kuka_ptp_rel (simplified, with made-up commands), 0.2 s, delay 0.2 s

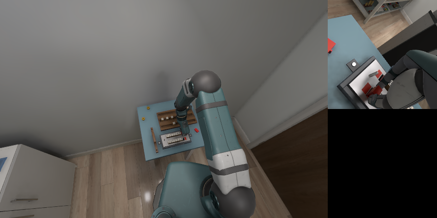R joints -26 59 100 52 168, 404 160 46, 3 15 -99, -81 -58 -11, 6, tips 17 31 124, 16 59 125, 7 45 63. Torso joints 760. Base. Head 14 56. Camera 9 191 899, 54 14 -83, 25 -97 0

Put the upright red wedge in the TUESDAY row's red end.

GRIP(7.5)
SET_thumb({thumb_x -0.5, thumb_y -8.6, thumb_z 2.0})
SET_index({index_x -0.6, index_y 8.3, index_z 2.1})
